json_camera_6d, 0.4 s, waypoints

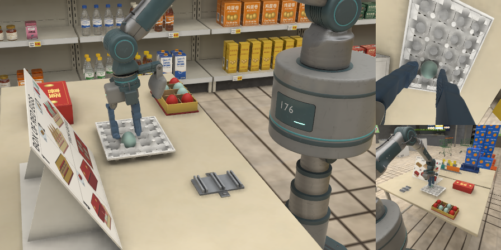R -146 15 1377, 10 88 47, 95 -23 22, 45. Base. Camera 673, 2 -90 -43
{"arm": {"position": [-0.146, 0.015, 1.377], "rotation": [-0.304, -0.421, 0.855, 0.947, -0.231, 0.223], "gripper": 0.045}, "base": [0.000, 0.000, 0.000]}

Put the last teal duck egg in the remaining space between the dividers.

{"arm": {"position": [-0.149, 0.029, 1.383], "rotation": [-0.304, -0.421, 0.854, 0.947, -0.230, 0.224], "gripper": 0.045}, "base": [0.000, 0.000, 0.000]}
